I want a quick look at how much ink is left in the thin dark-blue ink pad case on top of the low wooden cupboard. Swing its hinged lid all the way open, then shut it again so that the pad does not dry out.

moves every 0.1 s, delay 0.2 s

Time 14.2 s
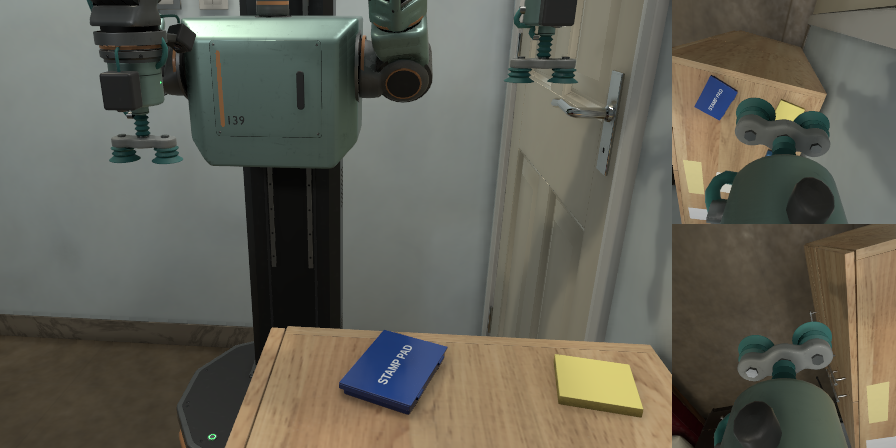C521 R448541403500600501600500491040e417473470 L557521418500600500600500491040e519453481

hold
R500508501501501499500 L496505497
R499520503502502497500 L490512493500499500500
R501530505505503493500 L484520488500495500500
R504533507508506488500 L479526485500492500500
R507530509510507486500 L477529484500489500500
R509524510510507486500 L478528484500487500500
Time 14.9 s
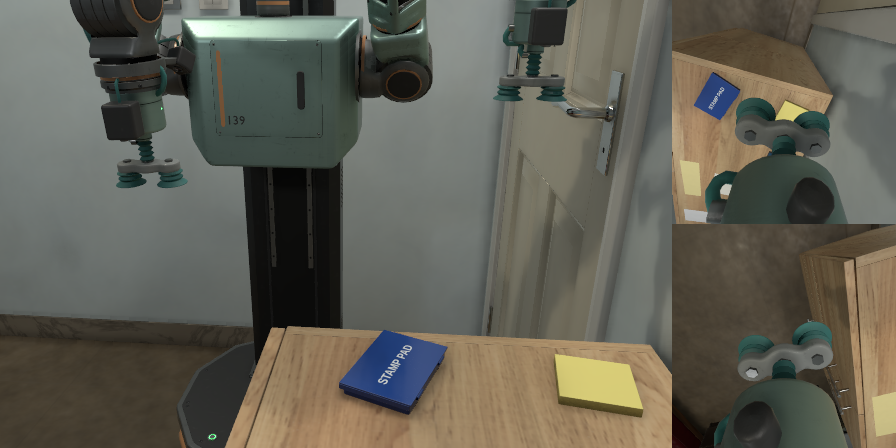C521 R449551405510599507599491485040e409479465 L551529413500600500600500497040e516456477

R510518510510507486500 L480526486500485500500
R511515509510507485500 L483523488499485500500
R510513508510508485500 L484521489499485500500
R510511507510508485500 L484520489500485500500
R510509506510507485500 L484519489500485500500
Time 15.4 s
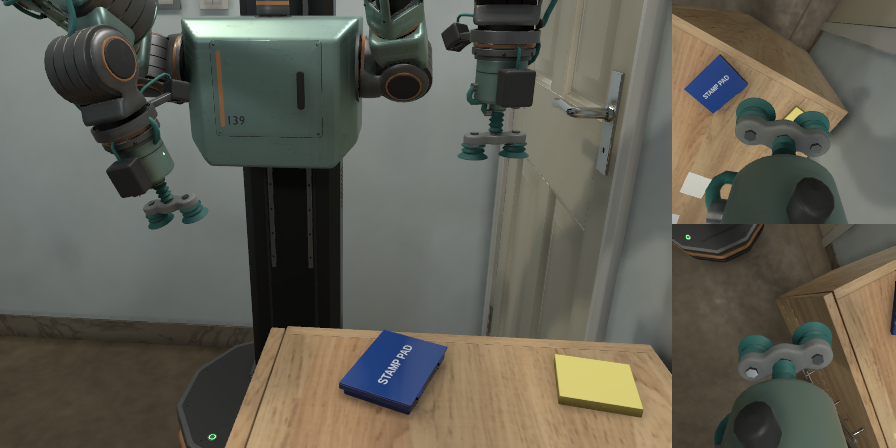C521 R454561410537591521590471469040e394492459 L541542406500600500597500523040e513461471

R511508506510507485500 L486518489499485500500
R511507505511507486500 L487518490499485500500
R510505504510507486500 L486517491500486500500
R509504503510508485500 L486518491500486500500
R508503503510508485500 L486518490500485500500
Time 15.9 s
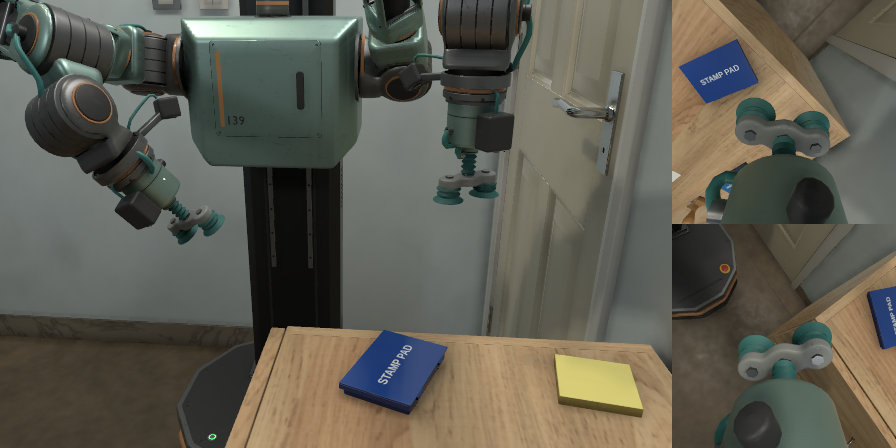C521 R459565413559575530577458453040e385504456 L534551401500600500589500546040e512464468

R508502502510507485500 L486518490500485500500
R508500501510507485500 L486518490500485500500
R508500500510508485500 L486518490499485500500
R507500500510508486500 L485519490499485500500
R505499499510507486500 L484519489499485500500
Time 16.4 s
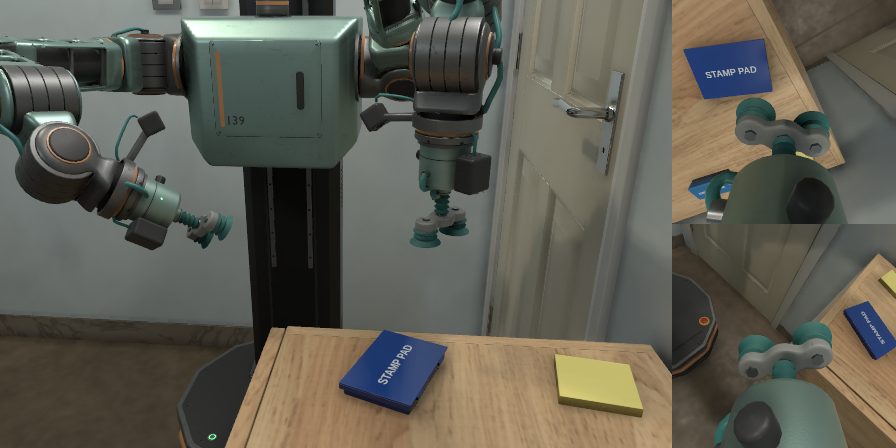C521 R464565413582549531555450433040e373525457 L526561395500600500572500570040e512470462

R504498498511507485500 L483520488500485500500
R504498497511507485500 L482523486500486500500
R503498496510508485500 L479526484500487500500
R502498495509507487500 L479525485499490500500
R501499496507506489500 L481521487499494500500
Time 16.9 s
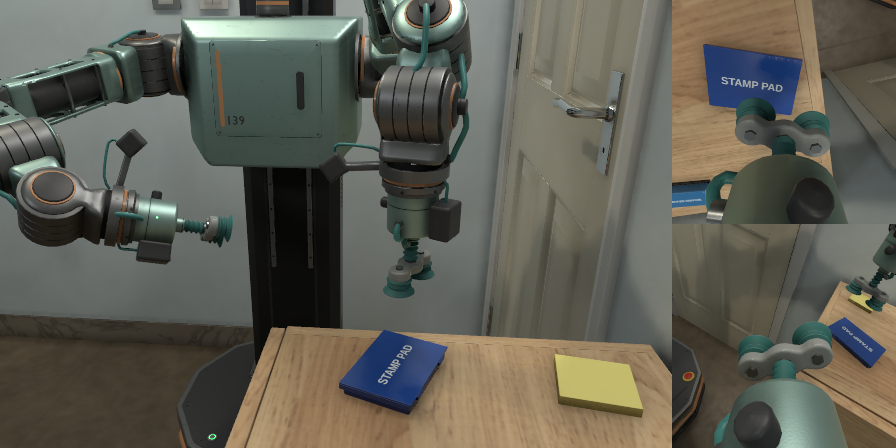C521 R466565412594523527535452420040e369539459 L518571389500600501553499585040e512476457

R501499498505504493500 L487513492
L495506497
R500499500500500499500
hold
hold
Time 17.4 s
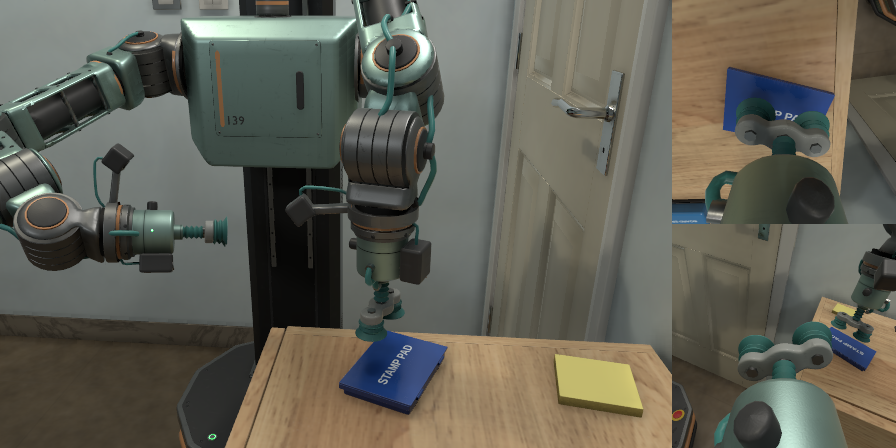C521 R466564411597508521523456413040e367551462 L511579384501600500546500589040e510484452

L500506498
L499516496e498514492
L499522496e498517491
L500521497e498515493
L500517499
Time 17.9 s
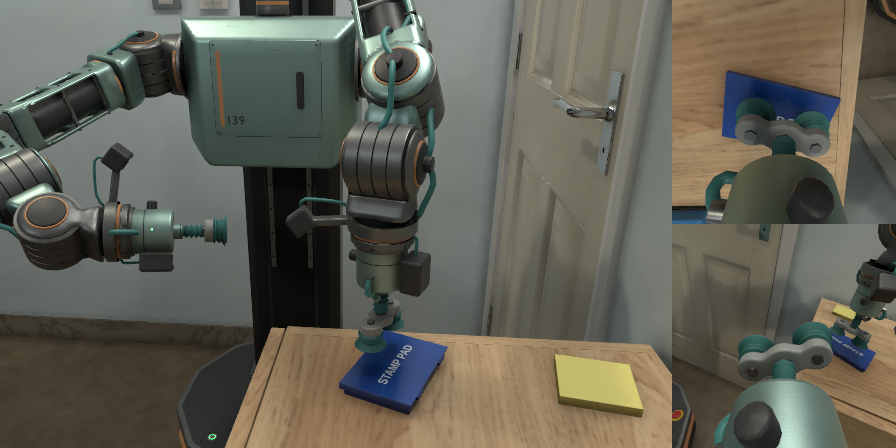C521 R466564411597508521523455413040e367551462 L511583383500600500547500588040e510487450

L500514501
L500508501
hold
L500501500
L500501500500500501460
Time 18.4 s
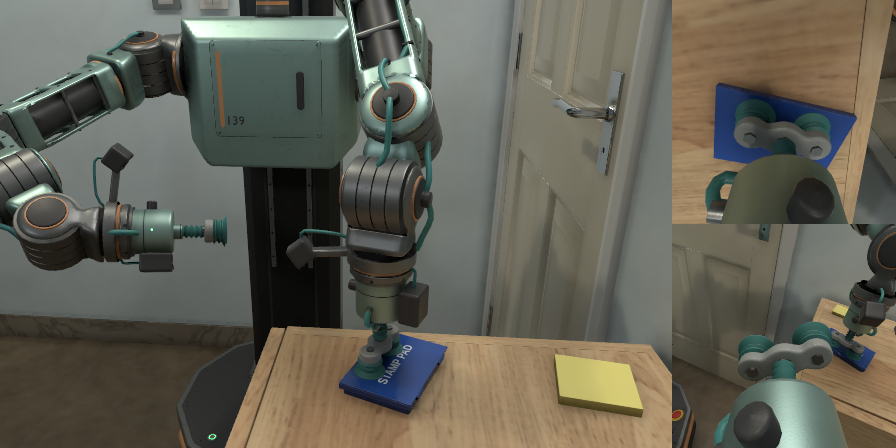C521 R466564411597508521523455413040e367551462 L511590383501600500547500588040e509493448

hold
L500501500500500500500
hold
hold
hold
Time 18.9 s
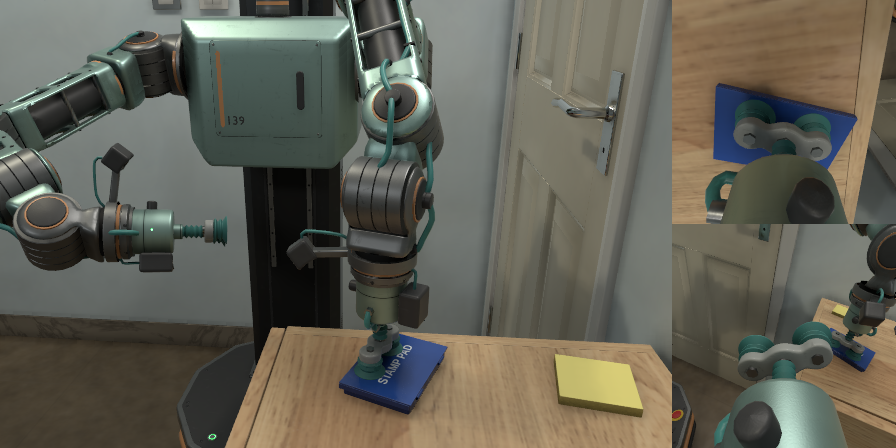C521 R466564411597508521523455413040e367551462 L511591383500600500547500588000e510493448

hold
hold
R500500499502502497500 L499487501
R500499497505504493500 L495474503
R499499496508505489500 L486463505503499504500
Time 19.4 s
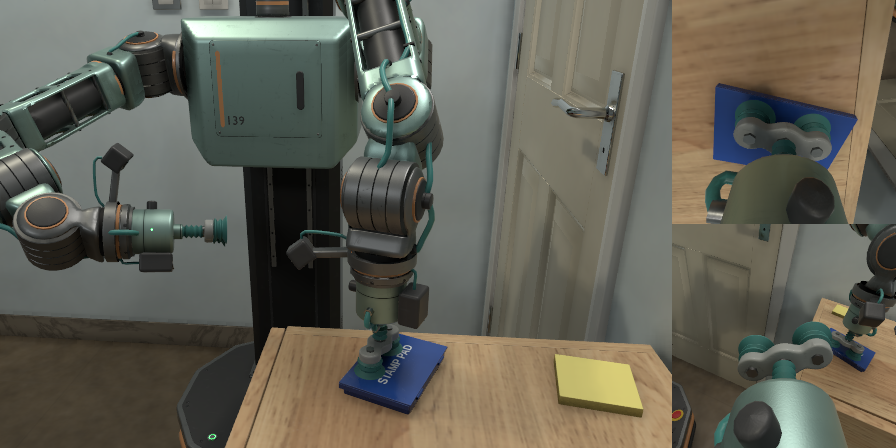C521 R466564411597508521522455413040e367551462 L511590383500600500547500588000e510493448

R499498494509506487500 L477461506505497508500
R498499492509507487500 L473468505508496512500
R497499491509507487500 L472477504509496515500
R496500491510507486500 L472483503510496516500
R496500491510507486500 L472487503510496516500
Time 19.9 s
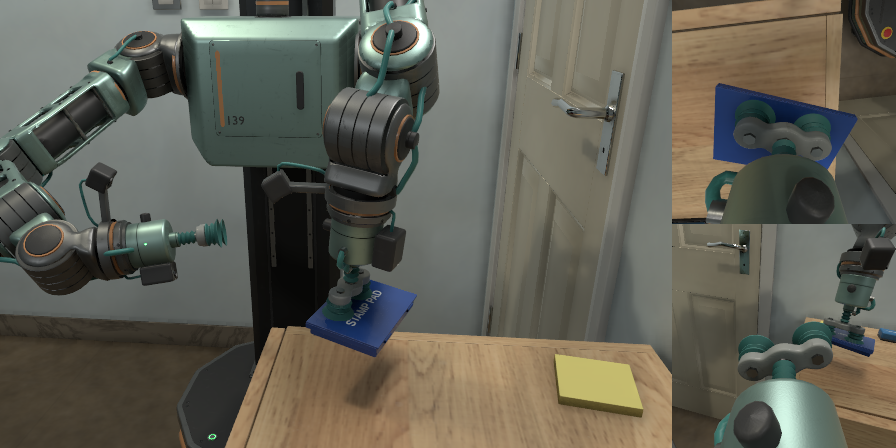C521 R465563407598483509503467406040e368566468 L499572386485598509542498591000e518484451

R494501491510508486500 L473490503510496516500
R493502490510508486500 L473492503509496516500
R492504490509507486500 L473493503509496516500
R492504490509507486500 L472494503509495516500
R490506489510507486500 L472495503510495516500
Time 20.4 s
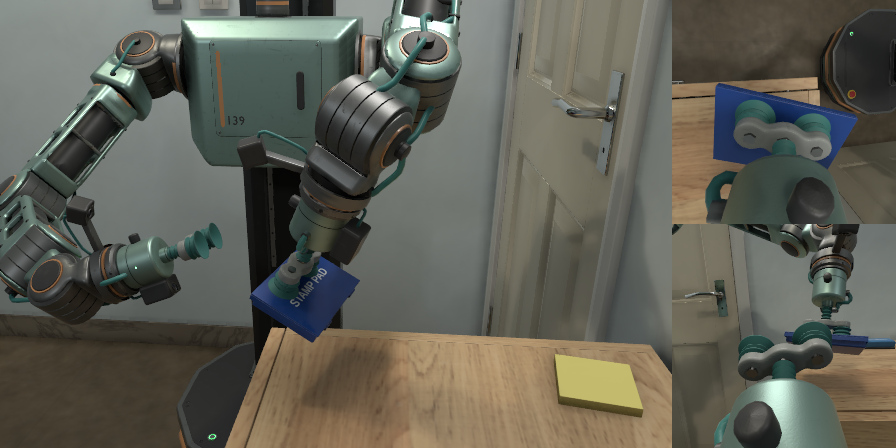C521 R462564402592462493486484402040e372579474 L486567387460589522538494592000e529489447

R490508489510507486500e513522515 L470495504510495516500
R488511488510508487500e512519514 L467496504509496515500
R489513489509507487500e513517513 L465496504509496515500
R490517491507506489500e512514509 L467497504507497512500
R493518494505504492500e509510506 L473497503505497508500
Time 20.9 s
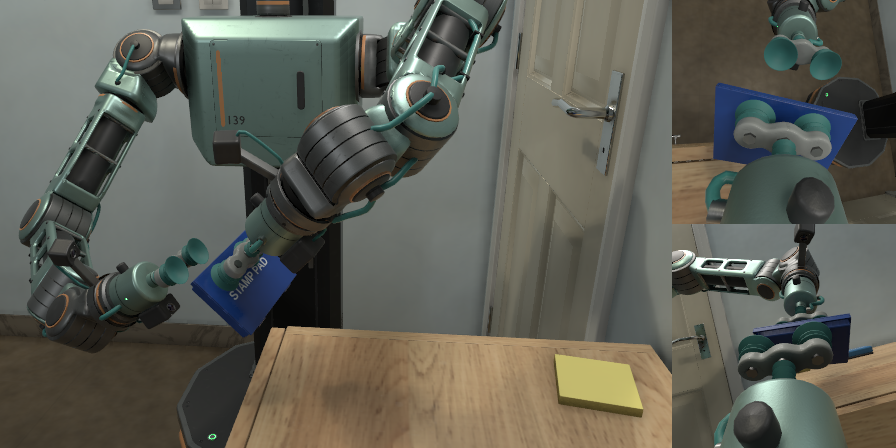C521 R456569396577442472471508405040e380592483 L469565389434568532533487594000e537505441

R496511497e505505503 L483498503
hold
L499499501
hold
R500499500
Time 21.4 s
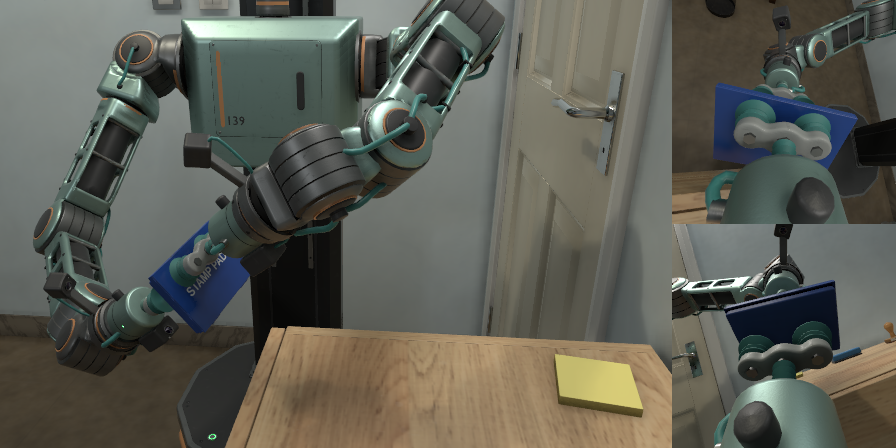C521 R454573394571439467469514406040e382595484 L461564390429561533531485594000e536509440

R504493497
R508487494e503492490
R511486493
R510488494
R509491496
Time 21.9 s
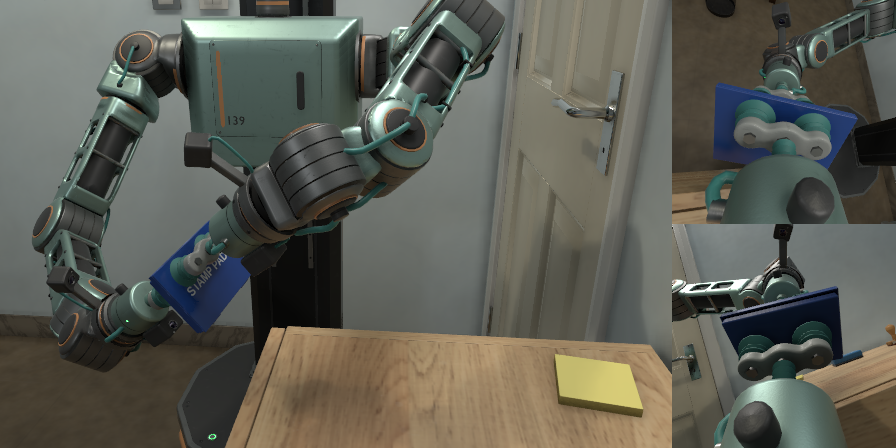C521 R457569392572438467469514406040e383593481 L462564390429562533531485594000e536509440

R507493497
R504496498
hold
hold
R500499501500500500460
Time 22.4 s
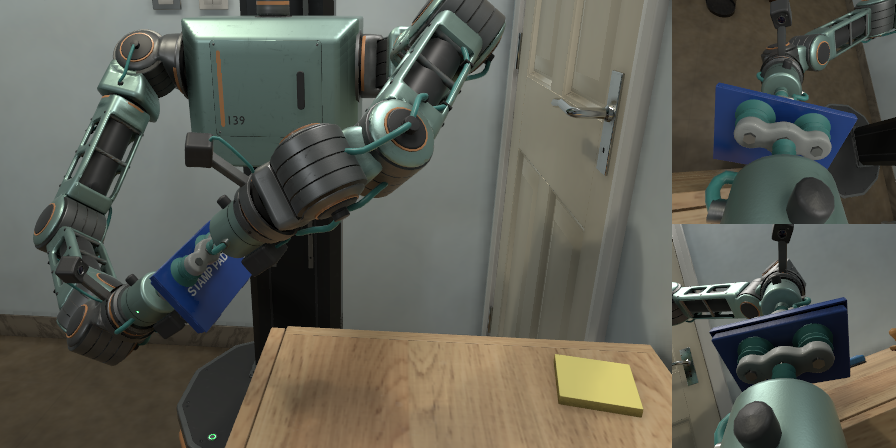C521 R460567390572439467469514406040e385591479 L462564390429562533531485594000e536509440

hold
hold
hold
hold
hold
hold
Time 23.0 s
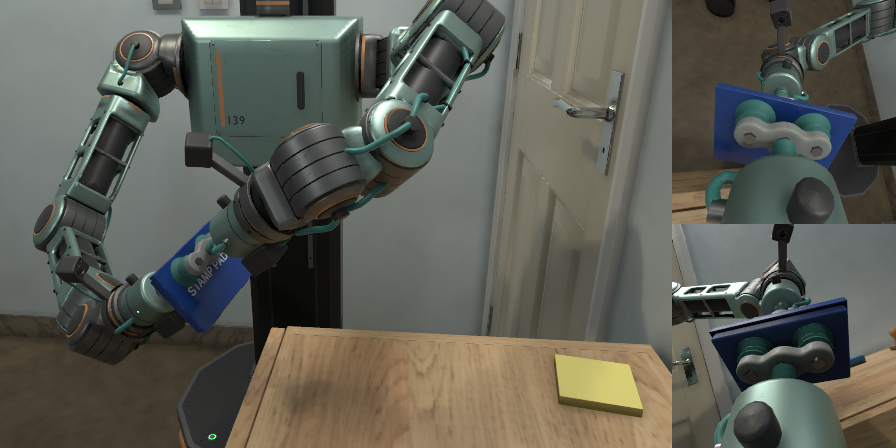C521 R460567391572439467469515406000e385591479 L462564390429562534531485594000e536509440

hold
R499499500498501494500 L499498500502499506500
R497499501496502488500 L499497500504498512500
R496500501495503484500 L501496499505498516500
R495501502495502484500 L504494498505498517500
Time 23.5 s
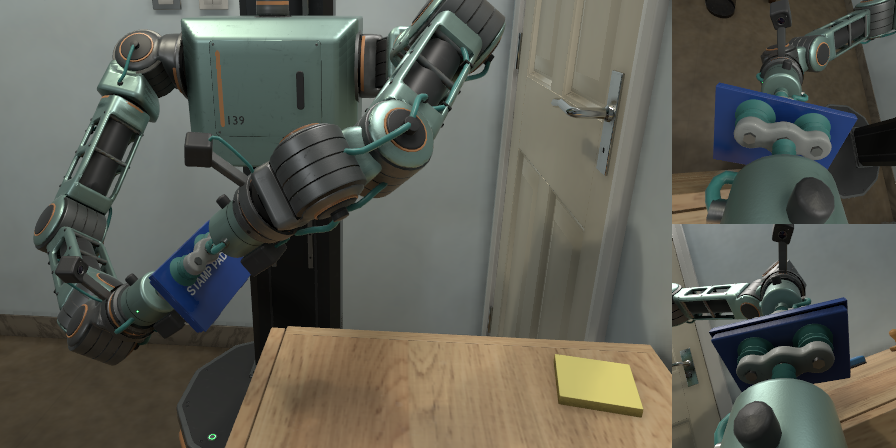C521 R460566391569435467469515406000e389593480 L461563390426558534531485594000e538511439

R493504503496502489500 L505492497503498512500
R491507504498501494500 L507491496
R489510505 L509489495
R488513505500500498500 L512488493500499502500
R487515505500500499500 L515487491500499501500
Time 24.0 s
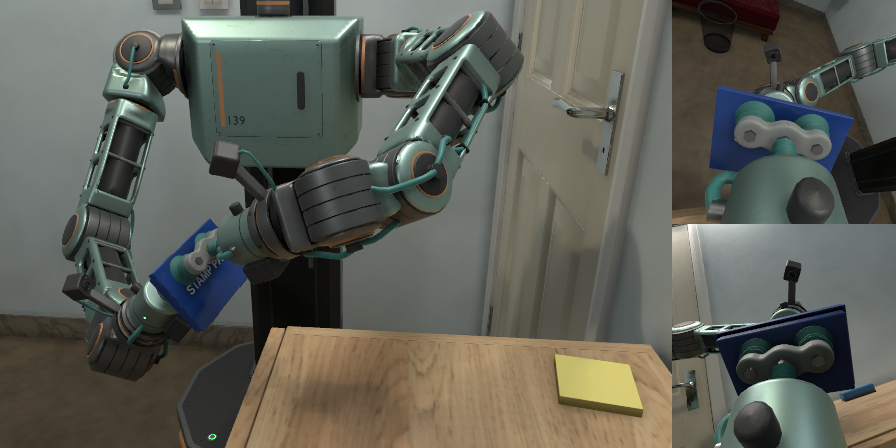C521 R459566391557424469468514406000e395596481 L461563390418545535532485594000e542518439

R486516505 L517486490
R485517505 L517484489
R487515505500500500500 L515487492
hold
R495506502 L505496497
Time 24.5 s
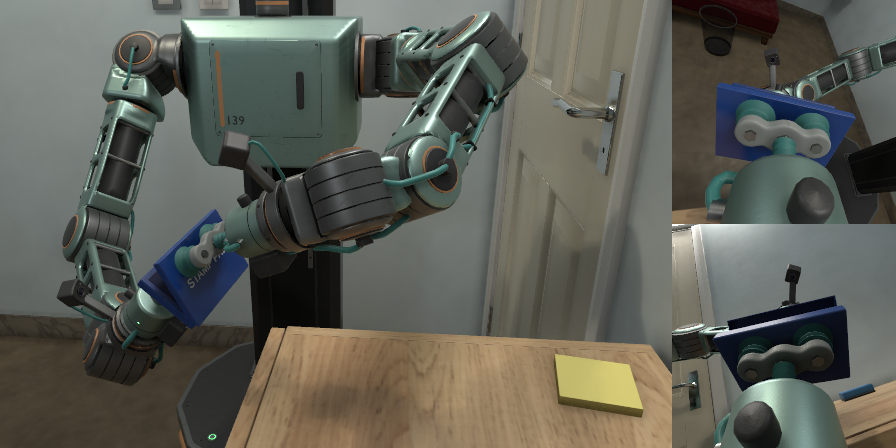C521 R456568392556423469468514406000e395597482 L464560389417543535532485594000e544518439

hold
hold
R496499500502498502500 L504491496501499500500
R496491499504498501500e488497499 L504485495504497504500
R495484499505497500500e486496498 L504479495507495508500
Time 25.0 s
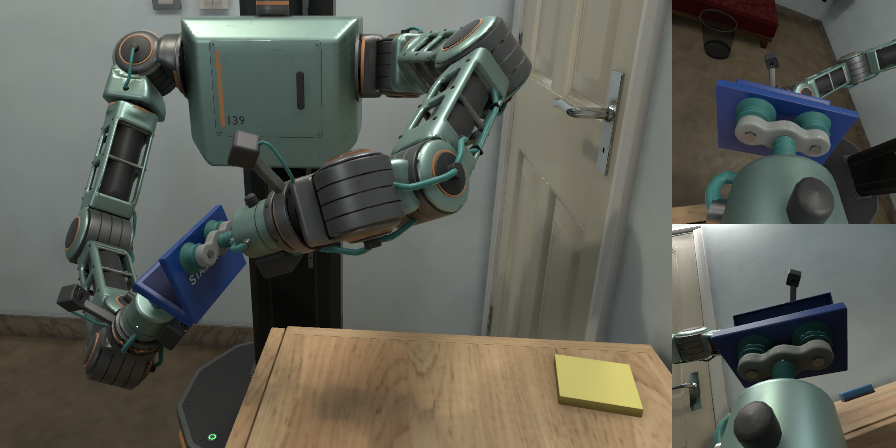C521 R455569393555422469468515406000e395597483 L465559389416541535532485594000e545520439

R495480498506497498500e487495498 L503477494509494510500
R496477497507497497500e488494496 L503476494510493511500
R497476497506497497500e490493495 L501477495510493512500
R497476497506498496500e492494495 L501478496510492513500
R498476498505498495500e496495496 L500479497510493514500
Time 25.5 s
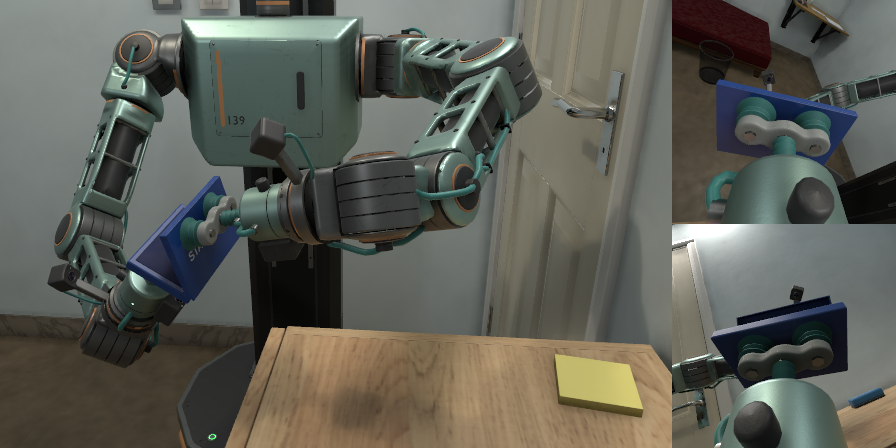C521 R454559391553423465474525407000e390595481 L466549386407519531526475593000e552527440

R497479498504499493500e501498498 L501481497509493515500
R497482499504501492500e505500499 L501483498509492516500
R497484500503501491500e506501499 L501485499509492516500
R497484501503501491500e507501499 L502485499509492515500
R497484501503502491500e507501498 L501485499508492515500
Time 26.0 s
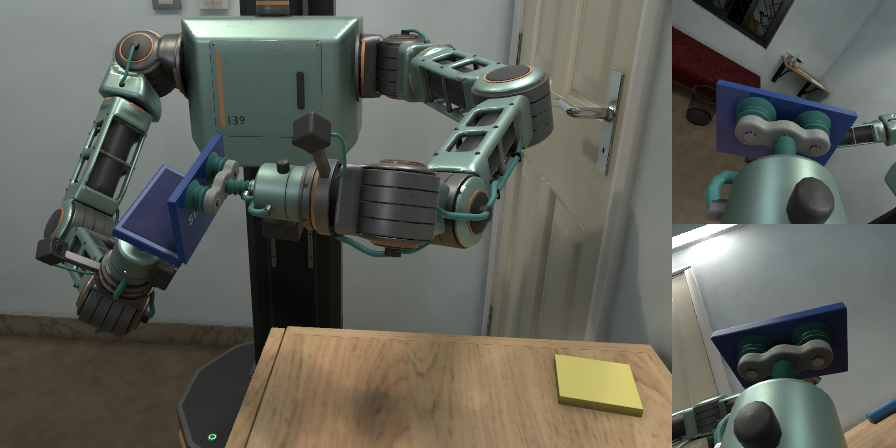C521 R452549390548422460478533408000e389593480 L467540384402493521522466592000e557534442

R497484501503502491500e506499498 L501485499508492515500e507514504
R497484501504502491500e507500498 L501486500508491515500e507513504
R497484501504502491500 L502486500508491515500e507513505
R497484501504502492500 L502487501508491515500e506514505
R497484501504502492500e505498496 L501486501508491515500
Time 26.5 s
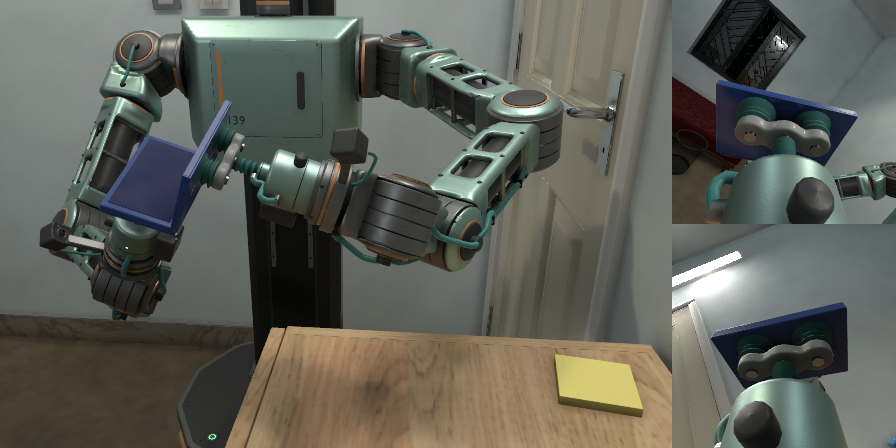C521 R450541391533418453482543412000e391594480 L470531383407463501518457588000e563543445

R497484502504503492500e505497496 L501487501508491514500
R497484502504503492500 L501487502507491514500
R498484502503503493500 L501488502507490514500
R498484501504503493500 L500488502507490514500
R497484501504503493500e507498496 L500488502508490514500
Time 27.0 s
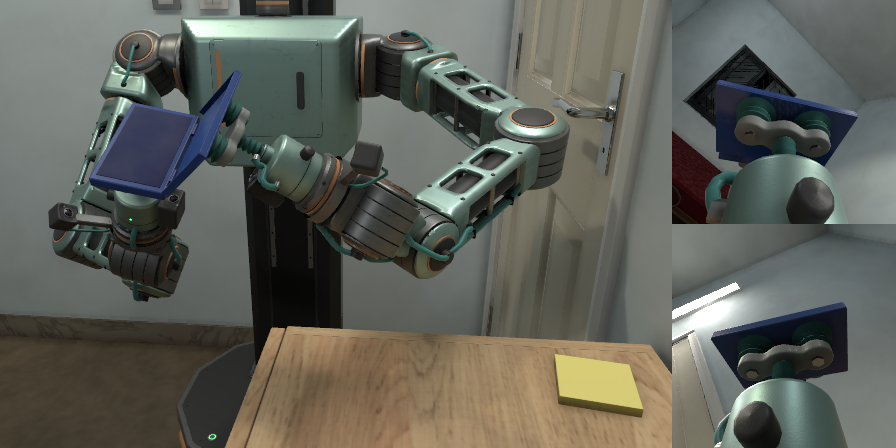C521 R448534391520417447484550415000e393593479 L471525383420443481516449585000e565549447

R497484502504503493500e505495493 L499488503508490514500
R498483503504503493500e507495493 L499488504507490513500
R498483502504503493500 L499488504507490513500
R498483502504504493500 L499488504507489513500
R498483502504504494500 L498488504507489513500
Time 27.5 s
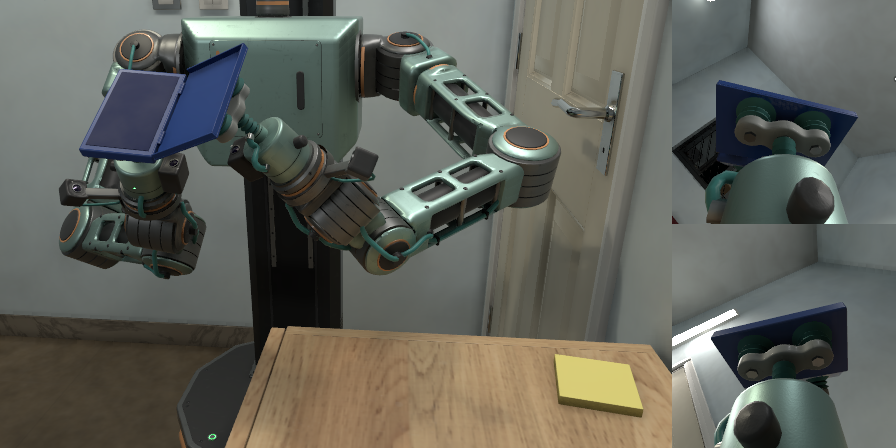C521 R446526392505420441485558420000e397592477 L472519384442430459514442580000e563555448

R498483503504504494500 L498488504507489513500
R497484503504504494500 L498489504507489512500
R498486503504503495500 L498491504507491510500
R498488502503502497500 L499493503505493508500
R498491502502502497500 L498495503504494506500
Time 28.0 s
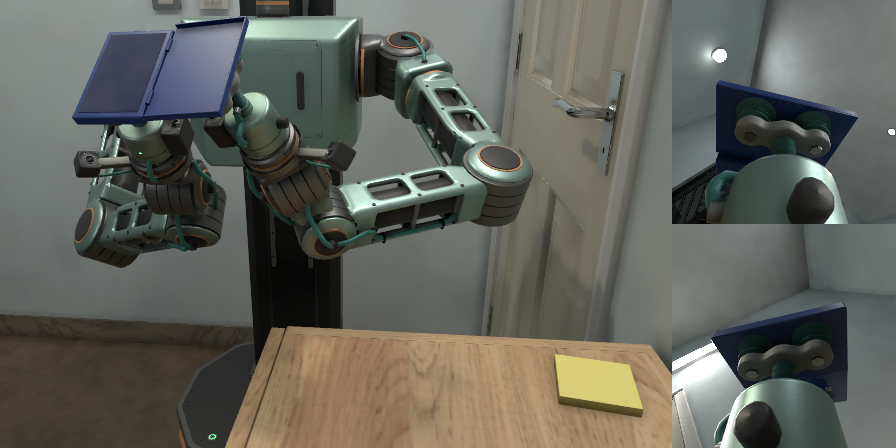C521 R445517393491424435486565425000e405591475 L472513386470426440513435575000e552562447

R499494502501502496500e507495496 L498497502503495505500
R500496501500502497500
L499500501501498502500
hold
L498501500500499501500
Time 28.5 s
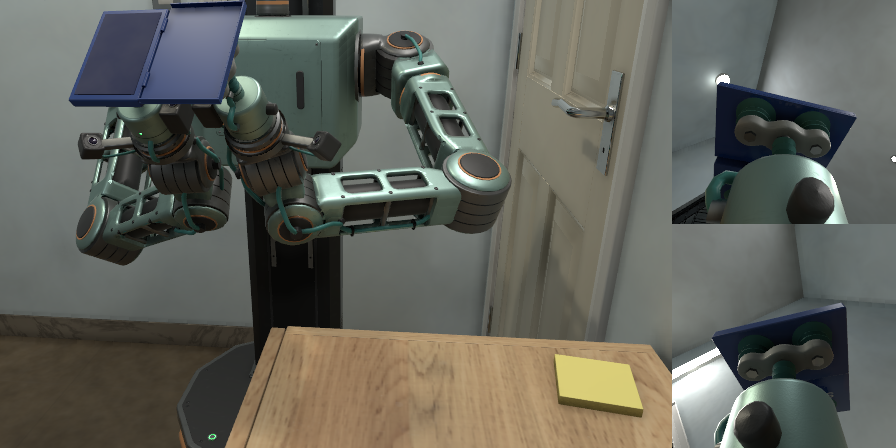C521 R444514394487427433486569429000e406589473 L471510387482427434513431571000e546564446

hold
hold
hold
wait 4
R501503500499499500500 L499503499498502498500
R502508499498498501500 L499506497496505494500
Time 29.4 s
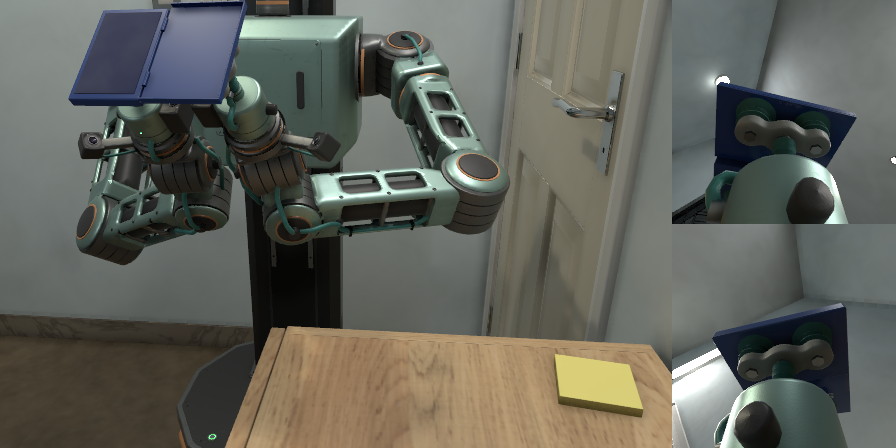C521 R444513394487427433486569429000e406589473 L471510387482427434513431571000e546564446

R503513498497496503500 L500510495494509490500
R504515497496495506500 L500511495493511488500
R504516497496494506500 L499512495492512486500
R503516498496495506500 L498512496492512486500
R504516498496495507500 L498512497492512486500
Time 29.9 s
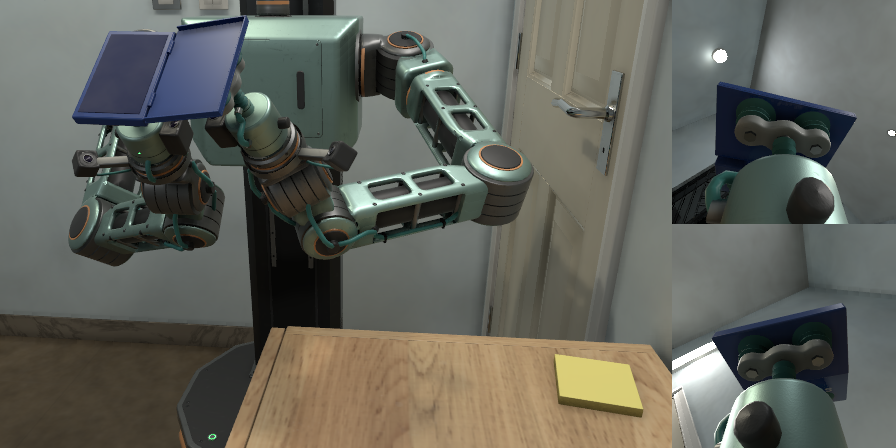C521 R445519393494423436486564424000e402590474 L472514385465426443514436576000e554561447

R505516498496495507500 L498512497492512485500
R505516497496495507500 L497512497492512485500
R505516497496496507500 L496512498492511485500
R504515498496496507500 L495512499492511485500
R504515498496496508500 L494512500492511485500
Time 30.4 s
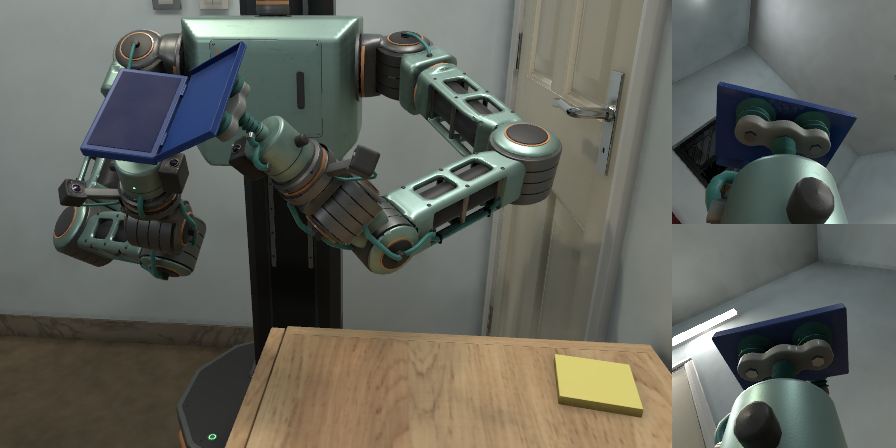C521 R447527392509419442485556419000e395591476 L472520383436432464515443581000e563554448

R505515498496496508500 L494513500492511485500
R505515498496497508500 L494513500492511485500
R505514498496497508500 L493513501492510485500
R505514498496497508500 L493513502492510485500
R505514499497498508500 L492514503492510485500
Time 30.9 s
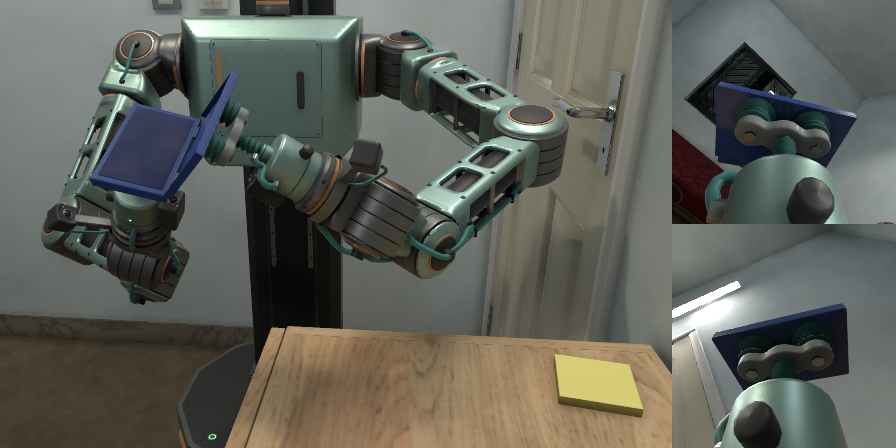C521 R449535391523417449484548414000e391590476 L471526382416448487516452586000e565547446

R505514499497498508500 L492514504491510485500
R505513499496498508500 L491515504491509485500
R505513499496498508500 L491515504491509485500
R506513499497499508500 L491516505491509485500
R506513499497499508500 L492517506491509485500
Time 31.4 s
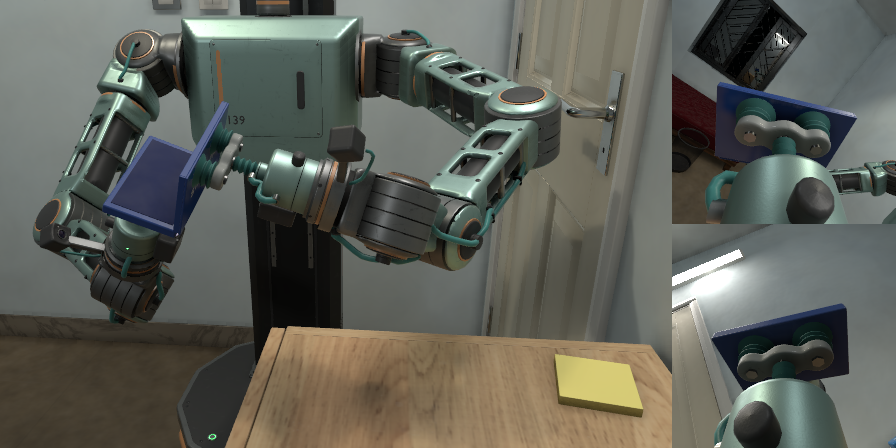C521 R451543390537418456481540410000e388589476 L469534383404472508519460590000e561540444

R506513499497499508500 L492517506491508485500
R506512499497500508500 L491517506491508484500
R506512499497500509500 L491518506491508484500
R506513500497500509500 L491519507490508484500
R506513500497500508500 L492520507490508485500
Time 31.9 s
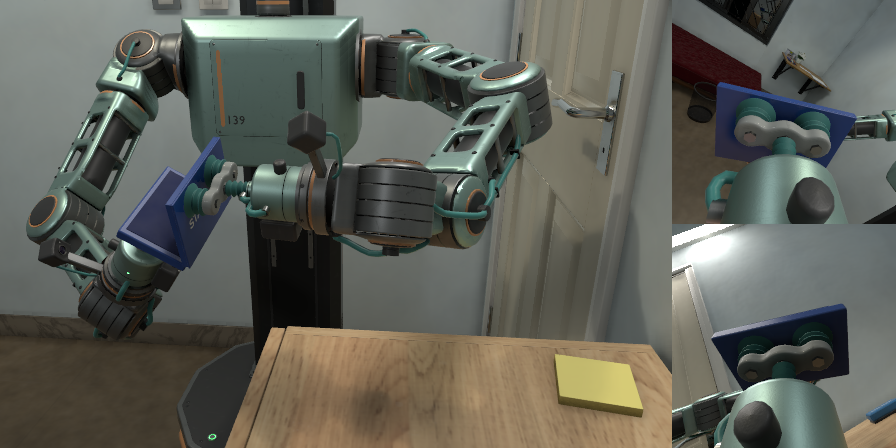C521 R454552390552423462477530407000e385586474 L466543385403505525523469592000e554530441

R506512500497501508500 L492520507491507485500
R507513500497501508500 L493522507490507484500
R507512500497501508500 L493522508490507484500
R506510500498501508500 L493520507491506486500
R505508499498501506500 L494517506493505489530
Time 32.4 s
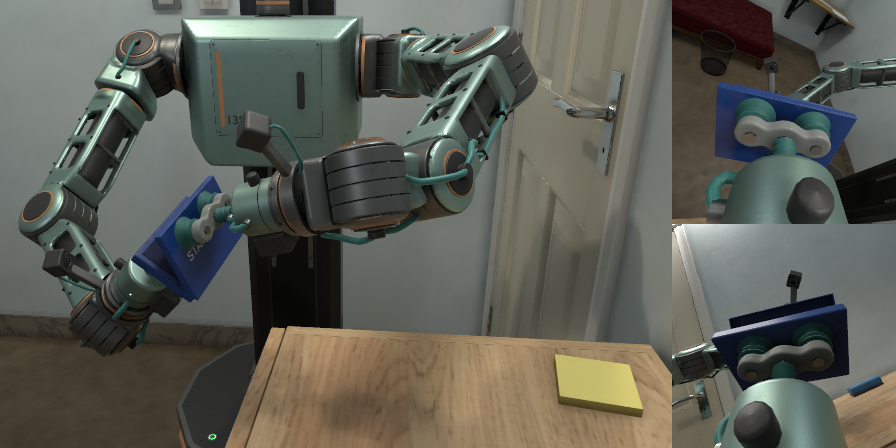C521 R457559390562429465473523406000e384585473 L464552387412533533527477594000e548522439

R504506499499501504500 L496514505494504492500
R504504499499501503500 L497511504496503494500
hold
L500502501499501499500
L501500501499500500500
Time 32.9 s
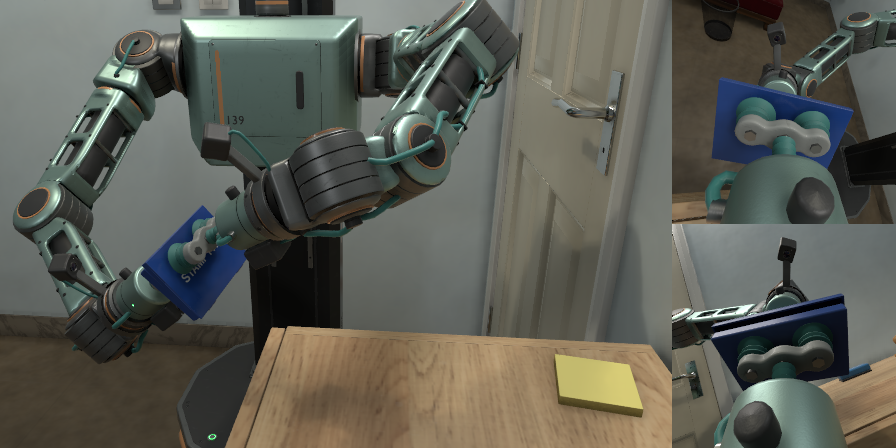C521 R458564390568434466470518406000e383583472 L462559389421551535530482594040e541514439

hold
hold
hold
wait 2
R502499501
hold
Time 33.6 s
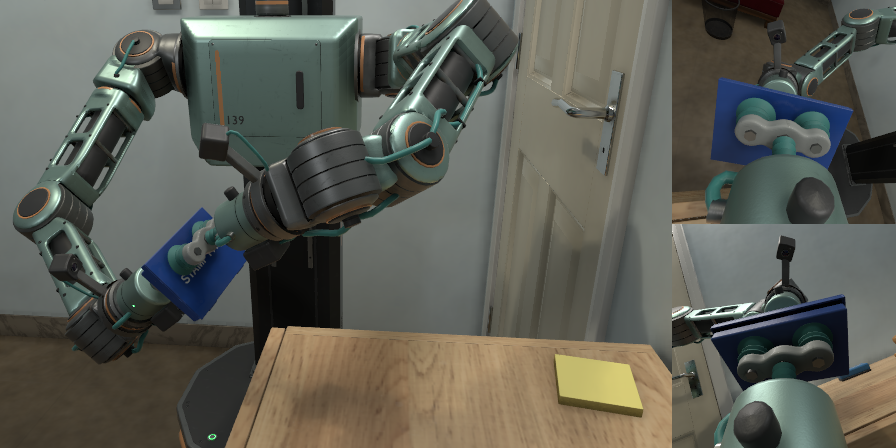C521 R458564390568435466470518406000e383583472 L462560389421551534530482594040e541513439

hold
hold
R502503500499500503500 L500506501497502496500
R504507500499500505500 L499511503495503492500
R504507500499501505500 L497512504495503492500
R504503500 L496510504497502494500
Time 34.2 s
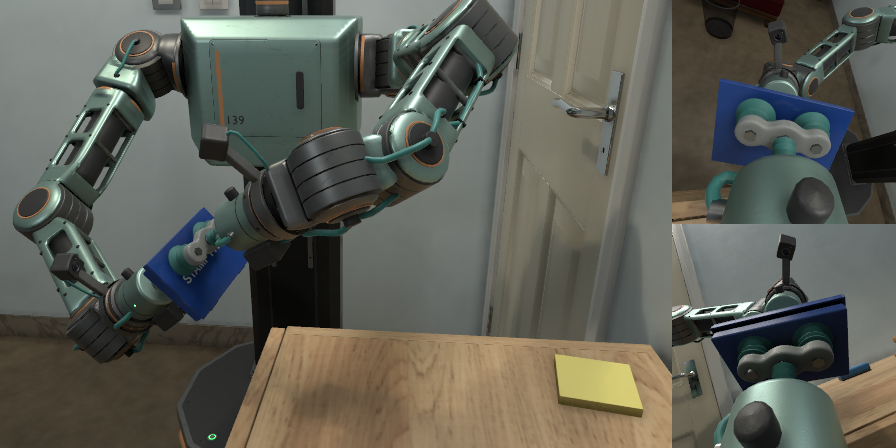C521 R459565390569436467470517406000e383583472 L462561389424555534531484594040e538511440

R505500499500500502500 L497507503498501497500
R506497499 L498504502
L498502502
hold
hold
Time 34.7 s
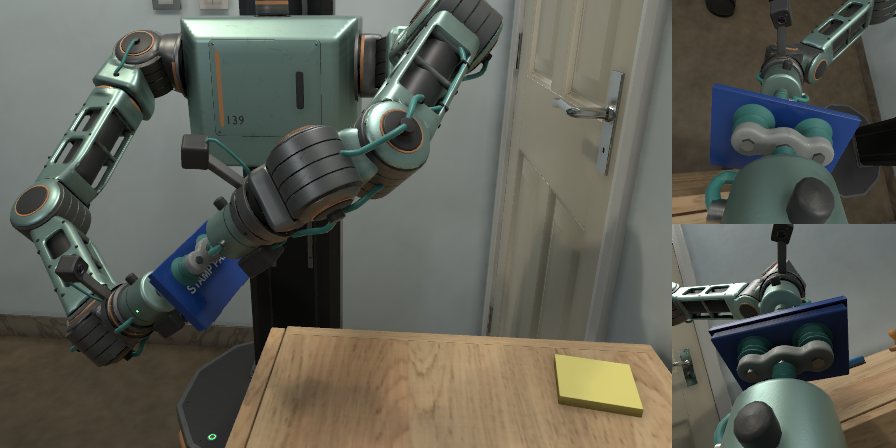C521 R460566390571438466468515406000e383582472 L461564390429562533531486594040e536509440

R501499500 L500500501
R500500501 L502499500500500500460
R500500501
hold
R501499500
hold
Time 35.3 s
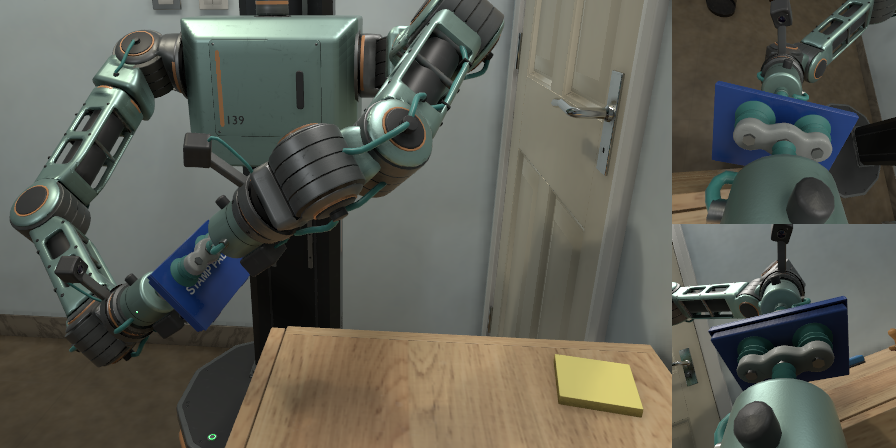C521 R460567390571438466469515406000e382582472 L461564390429562533531486594040e536508440

hold
hold
hold
R501499500500500500530
R501499500
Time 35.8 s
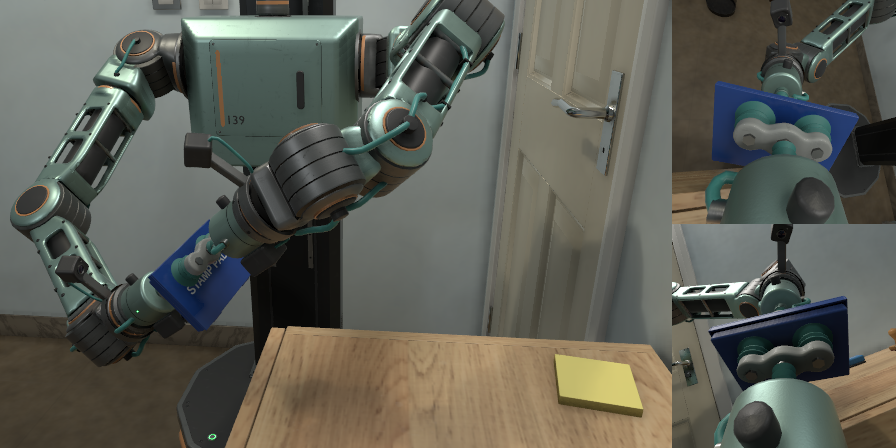C521 R460567390571438466469515406000e382582472 L461564390429562533531486594000e536508440

hold
hold
hold
hold
R496501502 L503500500
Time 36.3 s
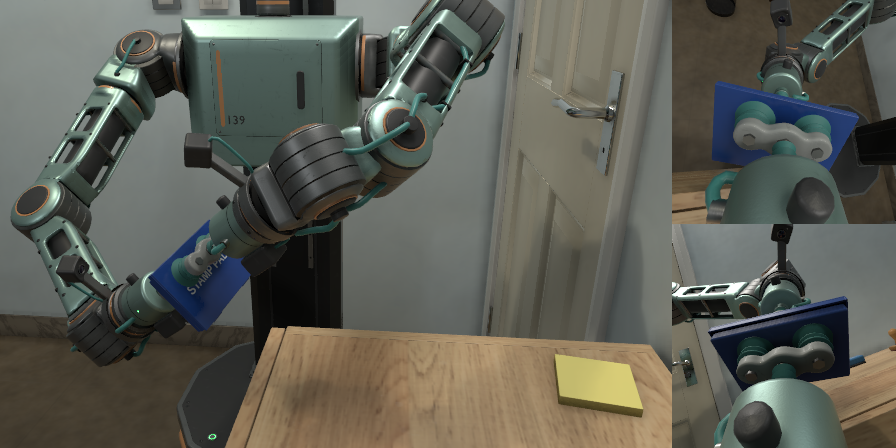C521 R460566390571438466469515406040e382582472 L462564390429562533531486594000e536508440

R492505504 L510500499499501499500
R486510507 L519501497498501496500
R481512511 L525501497496502492500
R477513514 L529502497493503489500
R476512514 L530502497491504487500
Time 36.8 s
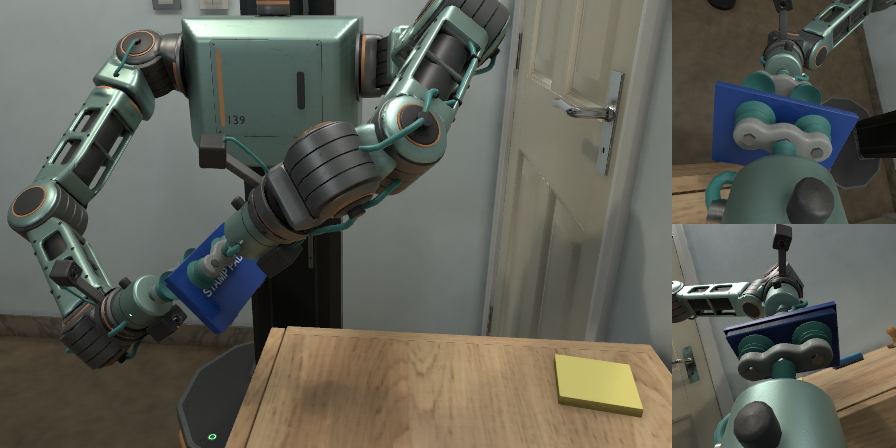C521 R455570393571439466469515406040e378584475 L469565389433567533532487594000e538506441

R476512514 L531503496491505485500
R476511514 L531504496491505485500
R479510513 L530505496491504485500
R484508510 L529505497490504485500
R490504506 L528506497490504484500
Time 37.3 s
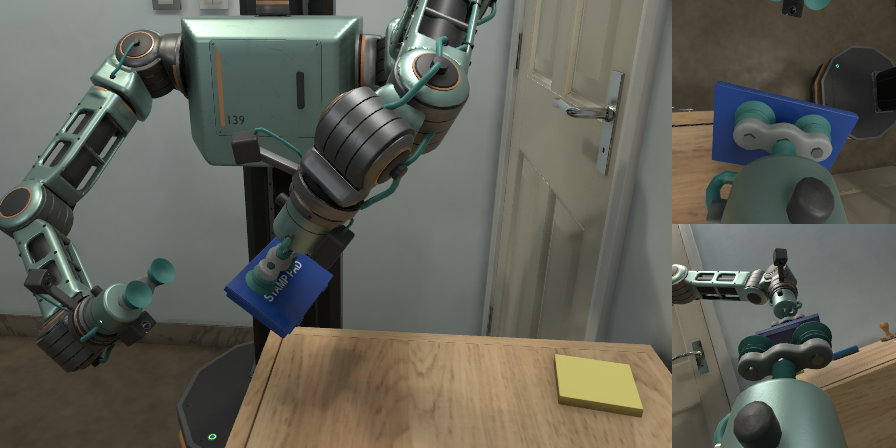C521 R444576400571439466468515406040e370586481 L483567387452584526536493593000e535495444

R495502503 L529508496491505484500e472485509
L528510496491505484500
L528513496491504485500
L530518495491504486500
L531527494491504486500
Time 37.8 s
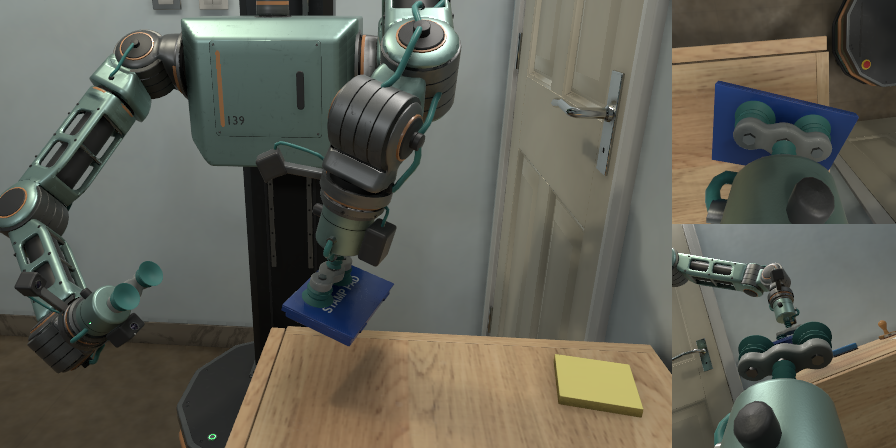C521 R441577402571438466469515406040e367586484 L500572385481598511543498590000e520485450

L526532495493503489500
L518532495496502494500
L510527496
L505521498
L501515499
